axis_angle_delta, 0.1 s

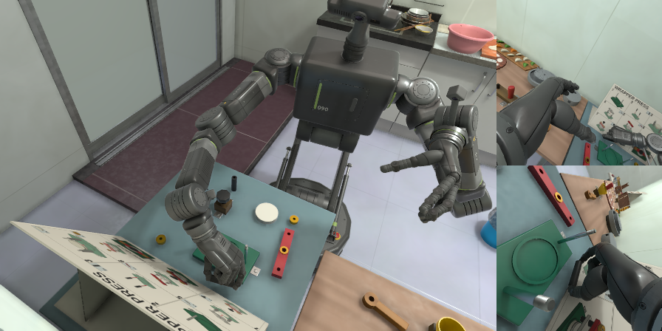R 717 -149 815, 38 1 -93, -4 100 0, 34, tips 15 14 124, 15 81 125, 6 45 63, -10 43 56, -22 42 51. L 533 158 1095, 55 -73 -40, -82 -57 -9, 96, tips 15 12 123, 21 -106 124, 4 -106 125, -13 -107 122, -28 -104 102. Camera 998 -26 1515, -68 -20 -71, -34 94 6

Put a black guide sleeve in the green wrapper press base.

right position: -0.1 0.1 0.4; rotation: 0.59 0.56 -0.58 0.1; gripper: 1.9; thumb: 0.1 1.4 -0.2; index: 0.1 -1.4 -0.1; middle: 0.0 0.0 0.0; ring: 0.0 -0.1 0.0; little: 0.0 0.0 0.0
left position: 0.0 0.0 -0.1
